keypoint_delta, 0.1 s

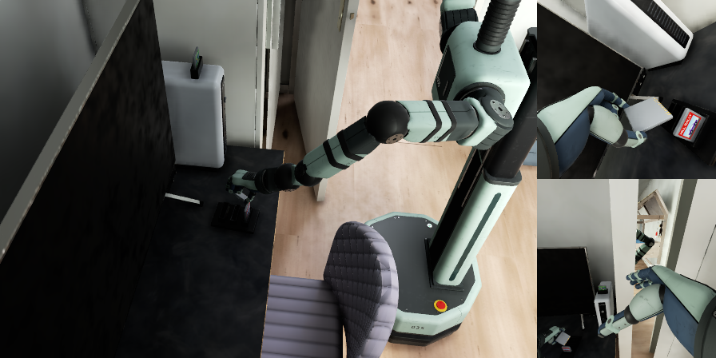R 245 565 1287, -51 60 -61, -83 -18 52, 81, tips 13 -10 103, 18 89 104, 3 90 105, -11 90 102. L -49 1080 919, -31 95 2, 83 28 -49, 32, tips 12 -9 104, 13 -69 105, 5 -38 53, -8 -36 47. Camera 1234, 2 74 67, 100 -3 0

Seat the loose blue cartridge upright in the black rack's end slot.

R500500500500500500500500500 L503502508468492498501499493t501487499i501512499m500500500r500500500
